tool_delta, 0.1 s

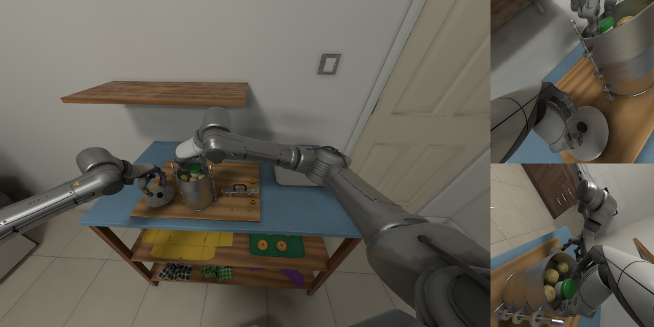R -191 389 463, -4 93 36, -99 0 -11, 28, tips 13 17 134, 17 73 136, 7 49 68, -12 47 60. L -359 490 457, 1 100 0, -37 1 -93, 40, tips 14 -23 134, 26 -79 135, 7 -79 135, -11 -44 72. Base. Head -14 38. Camera 552, 0 62 79, 100 0 0

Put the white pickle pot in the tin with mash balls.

R498500494500500500501t500499500i500501500m500500500r500500500 L500500518500500500492t501495500i500504500m500504500r500500500 B500500500
